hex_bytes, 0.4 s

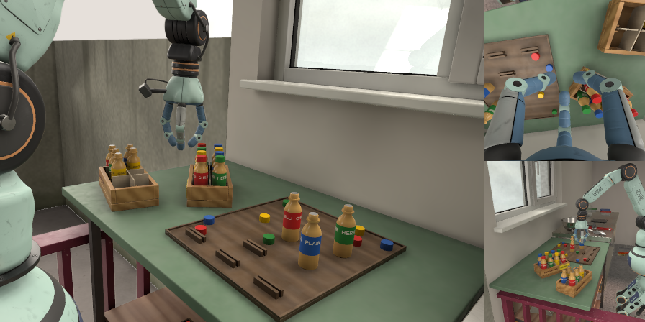R -129 181 824, -3 100 1, -4 -1 100, 30, tips 0 -23 147, 20 12 147, -20 12 146. Base. Camera 382, 1 26 97, 100 -6 0

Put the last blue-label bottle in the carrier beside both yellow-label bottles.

41C5397FD8067E0A87C95800800800800800800800800800800800800
